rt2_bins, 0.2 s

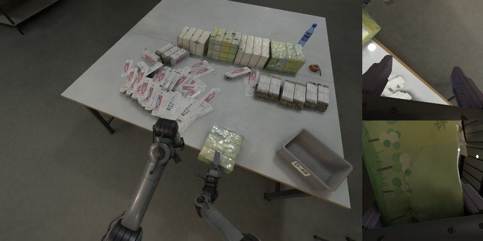R 436 -275 42, 87 -49 -1, 1 0 100, 89. L 462 -20 252, 0 0 -100, 0 100 0, 94. Base. Camera 225 -15 913, 49 -12 -86, -23 -97 0

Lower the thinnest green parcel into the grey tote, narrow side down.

0 131 125 136 136 137 128 68 128 128 128 128 128 128 0 128 128 128
